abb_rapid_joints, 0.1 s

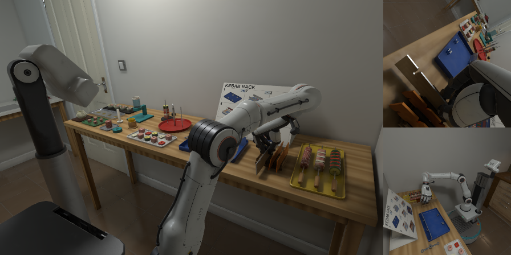R joints 24 19 73 4 106 -156, 639 -108 54, 33 -6 -94, 0 100 -6, 0, tips 25 56 176, 36 74 178, 6 73 176, -18 71 173, -39 73 155. Torso joints 228. Base. Camera -237 -270 529, 79 49 -38, 50 -86 -7
MoveAbsJ [23.6,18.7,73.2,4.1,105.9,-155.6], vmax, fine, tool0;
g_MoveTo 0.0;
Set_thumb [24.5,56.2,176.3];
Set_index [35.7,74.4,178.2];
Set_middle [6.4,73.3,176.4];
Set_ring [-17.9,71.2,172.8];
Set_little [-39.5,73.2,155.4];
Set_torso [228.2];
Set_base [0.0,0.0,0.0];

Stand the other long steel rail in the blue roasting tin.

MoveAbsJ [23.6,18.5,72.3,3.5,107.0,-155.4], vmax, fine, tool0;
g_MoveTo 0.6;
Set_thumb [25.7,93.0,159.0];
Set_index [28.1,52.2,167.9];
Set_middle [6.9,65.8,171.9];
Set_ring [-16.7,66.5,170.1];
Set_little [-39.3,73.9,155.4];
Set_base [-0.2,0.2,0.0];
